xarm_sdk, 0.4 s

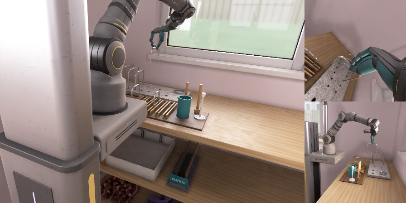R 505 14 275, 5 13 -99, 0 99 13, 2, tips 13 32 104, 18 47 104, 4 46 102. Base. Camera -443 -360 388, 87 34 -37, 39 -92 6
arm.set_servo_cartesian([504.7, 14.5, 274.7, 172.8, 2.9, 179.8])
arm.set_gripper_position(20)
arm.move_thumb(13.4, 32.1, 104.2)
arm.move_index(18.2, 46.9, 104.1)
arm.move_middle(3.6, 46.4, 102.0)
base.move(0.0, 0.0, 0.0)

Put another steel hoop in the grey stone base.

arm.set_servo_cartesian([568.1, 85.5, 273.5, 172.6, 3.4, 179.7])
arm.set_gripper_position(0)
arm.move_thumb(13.2, 38.6, 102.1)
arm.move_index(17.6, 43.8, 102.5)
arm.move_middle(3.7, 43.7, 100.6)
base.move(0.0, -0.3, 0.0)
